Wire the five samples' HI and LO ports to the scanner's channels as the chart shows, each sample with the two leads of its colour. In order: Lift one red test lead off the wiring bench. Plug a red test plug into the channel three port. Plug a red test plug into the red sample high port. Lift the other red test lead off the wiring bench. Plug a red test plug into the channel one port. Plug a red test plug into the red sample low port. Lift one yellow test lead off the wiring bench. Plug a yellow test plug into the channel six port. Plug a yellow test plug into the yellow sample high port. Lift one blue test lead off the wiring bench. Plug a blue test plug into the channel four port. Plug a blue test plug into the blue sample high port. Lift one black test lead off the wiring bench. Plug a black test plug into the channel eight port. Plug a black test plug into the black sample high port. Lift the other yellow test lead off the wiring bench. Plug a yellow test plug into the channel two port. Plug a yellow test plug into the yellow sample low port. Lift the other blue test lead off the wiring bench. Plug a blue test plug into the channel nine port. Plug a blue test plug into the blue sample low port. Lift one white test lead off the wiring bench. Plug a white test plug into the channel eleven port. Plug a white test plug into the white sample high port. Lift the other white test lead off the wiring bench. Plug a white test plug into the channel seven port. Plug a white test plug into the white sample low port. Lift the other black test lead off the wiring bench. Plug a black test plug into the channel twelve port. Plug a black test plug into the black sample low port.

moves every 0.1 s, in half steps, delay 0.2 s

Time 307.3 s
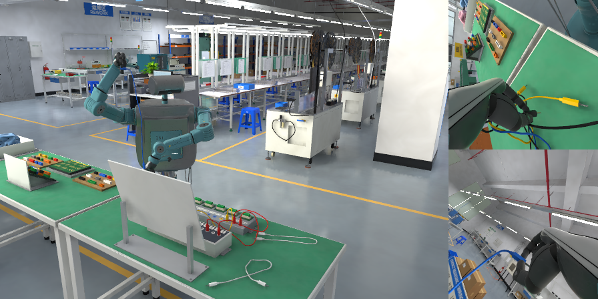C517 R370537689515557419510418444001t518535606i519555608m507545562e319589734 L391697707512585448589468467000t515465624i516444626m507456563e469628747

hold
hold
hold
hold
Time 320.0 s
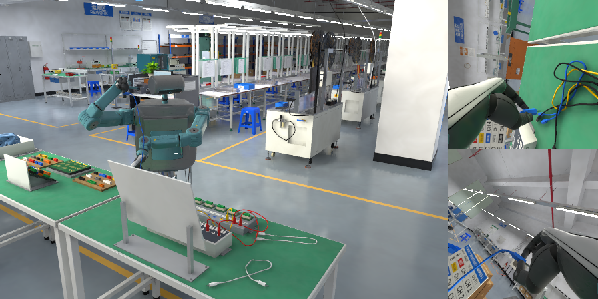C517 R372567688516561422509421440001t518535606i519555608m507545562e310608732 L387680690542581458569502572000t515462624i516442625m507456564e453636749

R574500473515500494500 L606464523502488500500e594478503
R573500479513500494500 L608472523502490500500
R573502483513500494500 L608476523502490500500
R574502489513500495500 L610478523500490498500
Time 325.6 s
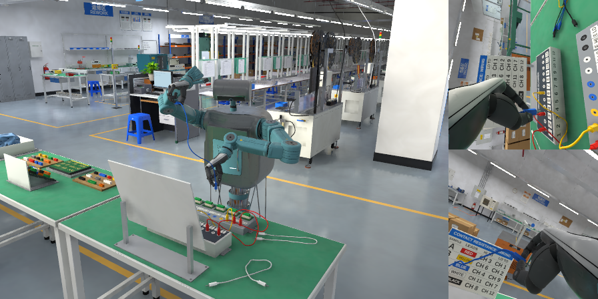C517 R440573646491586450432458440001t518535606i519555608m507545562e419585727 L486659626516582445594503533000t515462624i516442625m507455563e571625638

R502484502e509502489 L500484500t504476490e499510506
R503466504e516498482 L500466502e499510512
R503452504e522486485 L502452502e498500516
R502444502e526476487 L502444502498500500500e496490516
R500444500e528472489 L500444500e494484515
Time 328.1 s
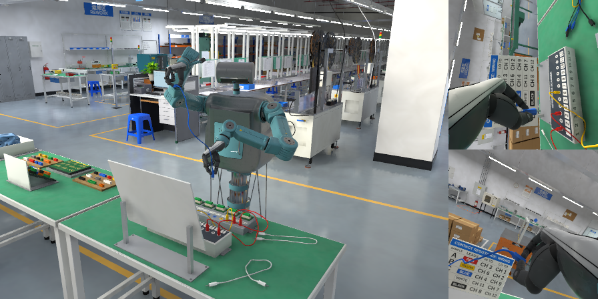C517 R439555641500589454428469439001t518535606i519555608m507545562e430574721 L482645619516582445594503533000t516462624i516441625m507455563e567623647

R477596459509502477500e484532500 L469586438
R480600467509502477500e488546497 L473588440
R483604478509500477500e484556498 L478592447
R484606486509500477500 L485596458
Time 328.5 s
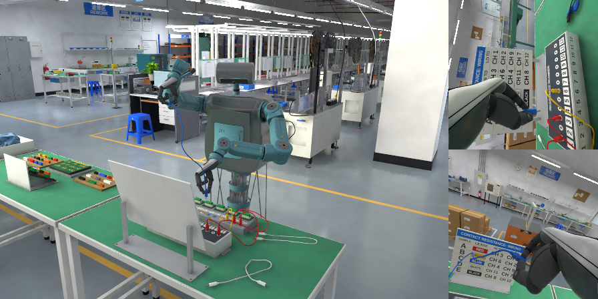C517 R434574631517590461423487438001t518535606i519555608m507545562e427578722 L475662605517582445594503533000t516462624i516441625m507455563e562629649

R484604498509500477500t500516491 L491582471
R489604509509500475500 L498562482
R492596519512502471500 L501532490
R495584526512502469500 L500512498
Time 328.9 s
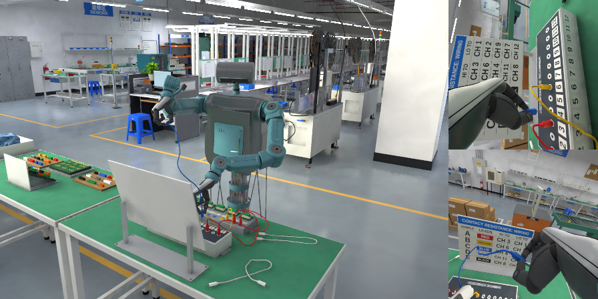C517 R431596628532589467422505438001t518535606i519555608m507545562e423591722 L472681596516582445594503533000t516462624i516441625m507455563e555634653

R495556522511500473500 L500502500500500500500
R499528512508500481500
R500508504505500489500
hold
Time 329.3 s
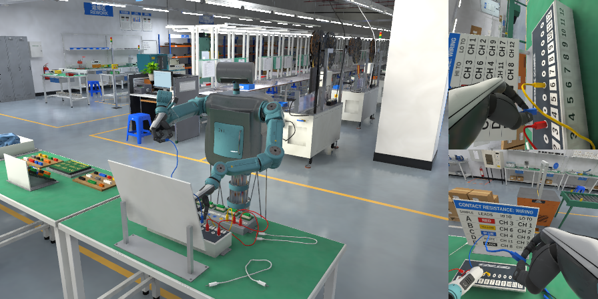C517 R430613633549583473425526440001t518535606i519556608m507545562e419603725 L472685595516582445594503533000t516462624i516441625m507455563e554635654

hold
hold
hold
L500498500
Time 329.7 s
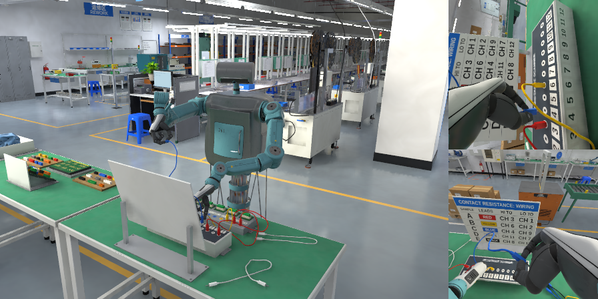C517 R431614633554581475426531440001t518535606i519556608m507545562e419603725 L472685595516582445594503533000t516462624i516441625m507455563e554635654

R498500502
hold
hold
hold
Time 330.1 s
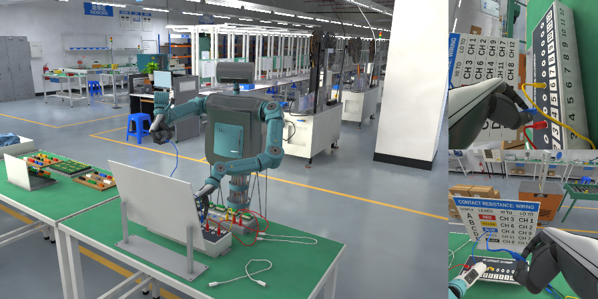C517 R431614634554581475426531440001t518535606i519556608m507545562e419603725 L472685595516582445594503533000t516462624i516441625m507455563e554635654

hold
hold
L498510498502500498500
L498518496
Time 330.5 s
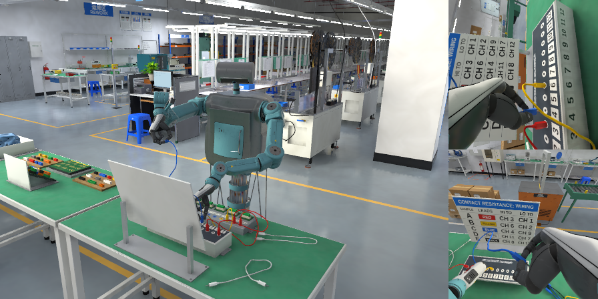C517 R430614634554581475426531440001t518535606i519556608m507545562e419603725 L472685595516582445594503533000t516462624i516441625m507455563e554635654

L498516496502500498500
L498510500
L500508500
L500510500
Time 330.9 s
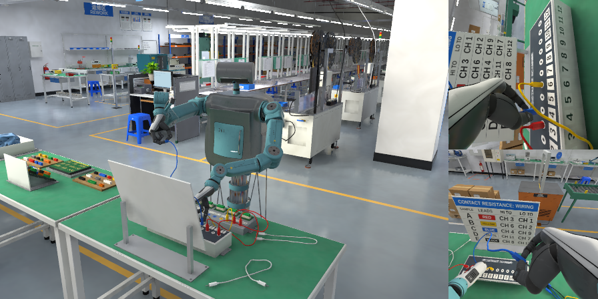C517 R430614634554581475426531440001t518535606i519556608m507545562e419603725 L472687594517582446594502533000t516462624i516441625m507455563e553635654

L500510500
L500508500
L502506500
hold
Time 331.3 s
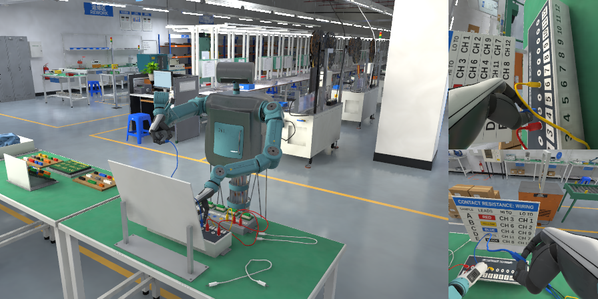C517 R430614634554581475426531440001t518535606i519556608m507545562e419603725 L472689594517582446594502533000t516462624i516441625m507455563e552636654

hold
L500508500t504473487i505527487
L502514500t505470485i506530485
L504520502t505469484i506530484
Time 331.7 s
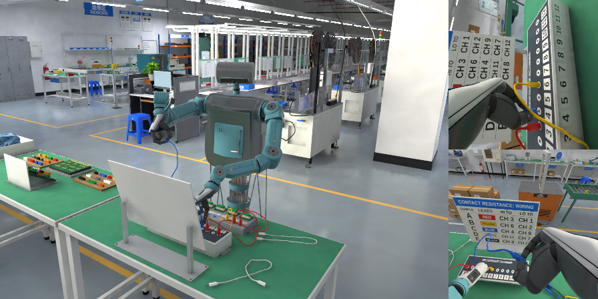C517 R430614634554581475426531440001t518535606i519556608m507545562e419603725 L472690594517582446595502533000t516462624i516441625m507455563e552636655

L506524503
L508524503
L509528505
L511534505t505469484i507532483
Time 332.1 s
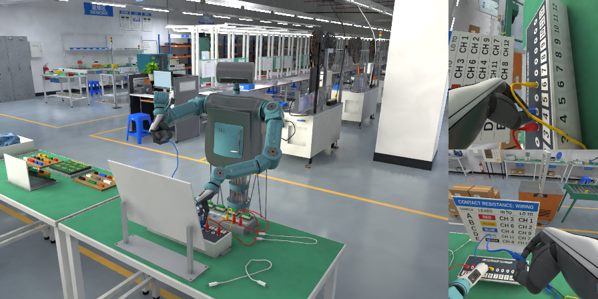C517 R430614634554581475426531440001t518535606i519556608m507545562e419603725 L472691594517582446595502533000t515461623i516441625m507455563e552637655

L514536504
hold
hold
L506514501
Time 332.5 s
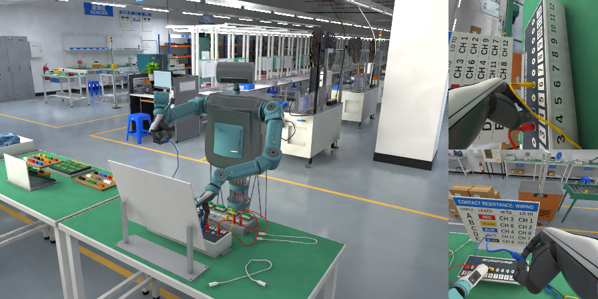C517 R430614634554581475426531440001t518535606i519556608m507545562e419603725 L472693595515582445595504532000t513460623i516440625m507455563e552638656

L502504498
L502502496
L502502498
hold
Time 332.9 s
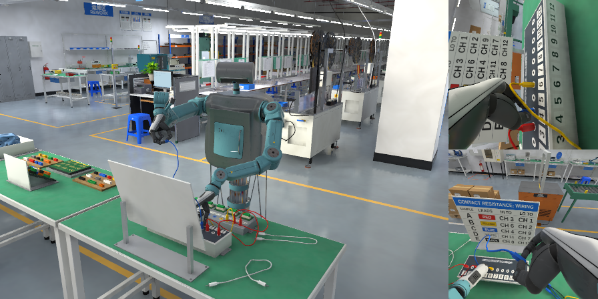C517 R430614634554581475426531440001t518535606i519556608m507545562e419603725 L472693595516582446594503533000t513460623i516440625m507455563e552638656

hold
Lt505474488i506530486
Lt503489495i503516494m500499503
Lt501507500i500499499m500501508
Lt501513501i500492500m499501510
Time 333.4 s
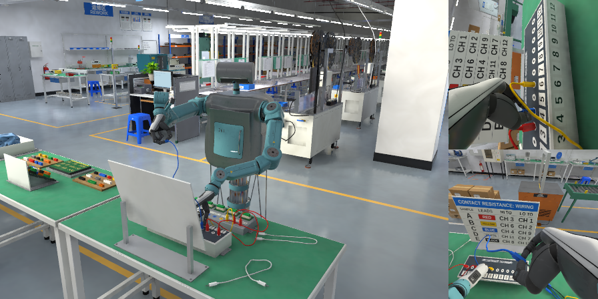C517 R430614634554581475426531440001t518535606i519556608m507545562e419603725 L472693594517582446595502533000t514460623i516440625m507455563e552637655

Lt501514501i499491500
Li499492501m500501503
L500500500t500504500i499497500m500500502
Li500501500m500500501
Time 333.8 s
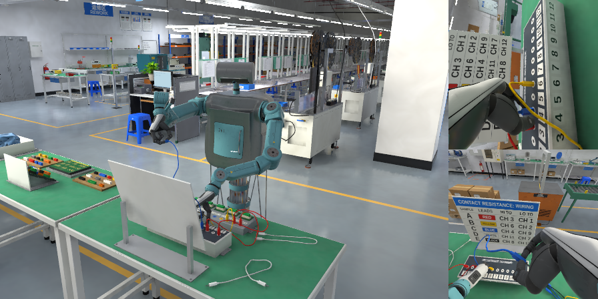C517 R430614634554581475426531440001t518535606i519556608m507545562e419603725 L473693594517583446594502533014t515473624i515433625m506456573e552638656

L500494502t500499500
L497484508
L496472514
L496462518
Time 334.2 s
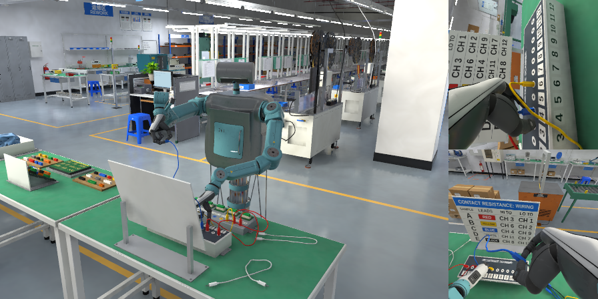C517 R430614634554581475426531440001t518535606i519556608m507545562e419603725 L473693595517583446594502533016t515475624i515432625m506457574e552637655

L493452521
L491444525
L502450532e518486488
L522464547
